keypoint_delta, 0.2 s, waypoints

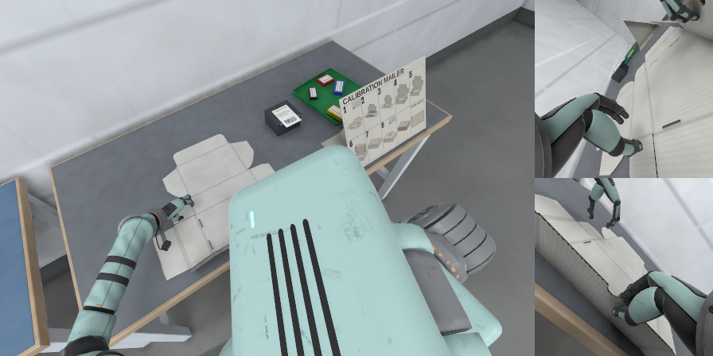R -74 785 306, -7 99 12, -49 -14 86, 0, tips 13 32 104, 18 42 104, 3 42 104. L -316 772 371, 3 95 30, -54 27 -80, 40, tips 13 -13 105, 18 -66 105, 3 -66 105. Base. Camera 842, -4 84 54, 100 5 0

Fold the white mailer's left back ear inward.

R500498501500501499500501499t503524488i498484492m501492496 L457507490503495528494482528t500500500i500500500m500500500 B500500500
